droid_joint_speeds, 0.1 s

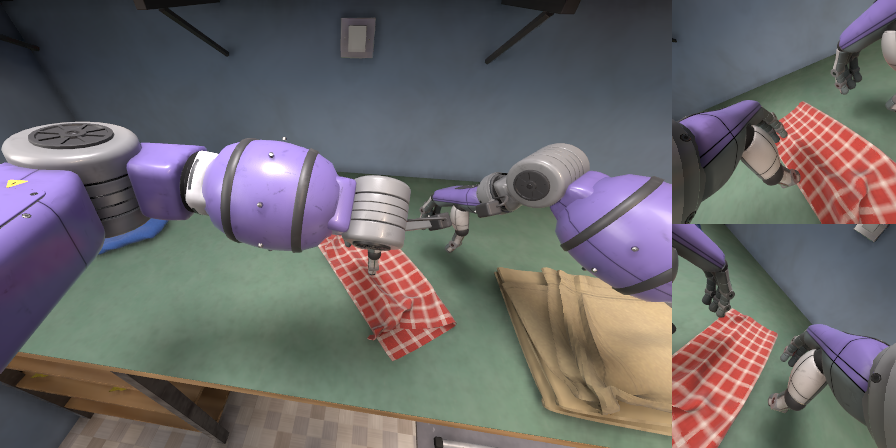R joints 87 43 -56 95 64 -65 12, 591 -139 118, -2 6 -100, 85 53 2, 55, tips 15 11 124, 21 82 125, 4 82 125, -13 83 122. L joints 115 22 -98 110 46 -90 112, 520 1 117, 5 -9 -99, -94 -33 -2, 56, tips 15 -11 124, 21 -82 125, 4 -82 125, -13 -82 121. Torso joints 407. Base. Head 8 42. Camera 177 11 495, 74 10 -67, 14 -99 0

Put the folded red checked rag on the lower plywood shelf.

[0.00, 0.00, 0.00, -0.01, 0.00, 0.00, -0.01, 0.42, 0.000, 0.000, 0.000, 0.000, 0.000, 0.000, 0.000, 0.000, 0.000, 0.000, 0.000, 0.000, 0.00, 0.00, 0.00, -0.01, 0.00, 0.00, 0.00, 0.42, 0.000, 0.000, 0.000, 0.000, 0.000, 0.000, 0.000, 0.000, 0.000, 0.000, 0.000, 0.000, 0.000, 0.009, -0.121, 0.35, 0.00, 0.00]
